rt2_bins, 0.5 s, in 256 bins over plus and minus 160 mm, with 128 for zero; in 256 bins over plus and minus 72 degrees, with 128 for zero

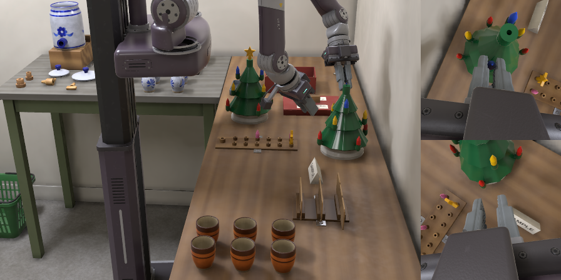R 429 -175 185, 52 37 -77, 58 -81 0, 20. L 561 -32 197, 7 -60 -80, -99 -12 0, 11. Base. Camera 152 -1692 805, 0 91 -42, 100 -1 -3

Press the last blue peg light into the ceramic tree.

0 128 128 128 128 128 128 201 126 127 116 128 128 128 255 128 128 128
